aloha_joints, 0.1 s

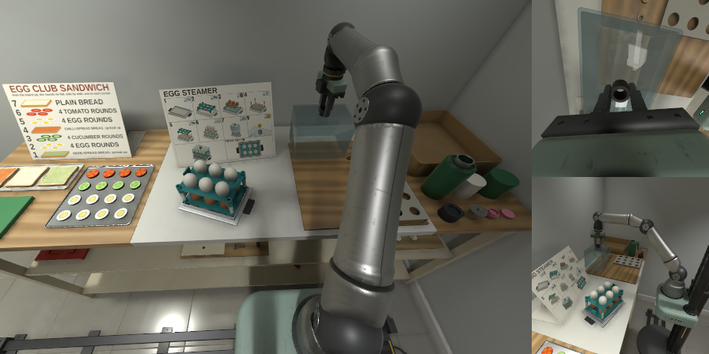R joints 17 41 17 54 -11 86 -108, 668 -93 221, 0 1 -100, -97 -26 0, 31. Torso joints 479. Base. Head -2 49. Camera 11 146 627, 65 -3 -76, -4 -100 0
[0.294, 0.715, 0.302, 0.948, -0.190, 1.507, -1.884, 0.28, 0.479, 0.000, 0.000, 0.000, -0.042, 0.860]

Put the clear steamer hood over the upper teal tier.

[0.257, 0.656, 0.304, 0.918, -0.176, 1.592, -1.816, 0.18, 0.479, 0.000, 0.000, 0.000, -0.044, 0.860]
